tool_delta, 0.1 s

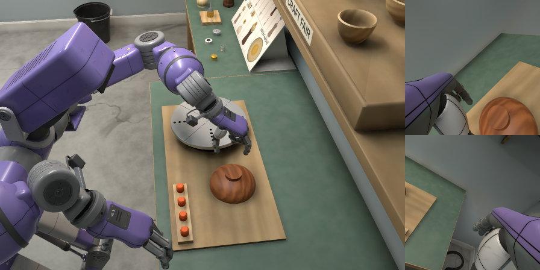R -122 687 403, 0 100 0, 100 0 -9, 96, tips 15 -12 123, 21 106 124, 4 106 125, -13 107 122. L 85 822 789, 0 100 0, -100 0 10, 43, tips 15 -7 125, 15 -87 125, 6 -44 74, -10 -40 66. Base. Camera 949, 0 70 72, 100 0 0

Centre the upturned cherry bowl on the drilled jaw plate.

L516493508500500500499t500500500i500500500m500500500r500500500 B500500500
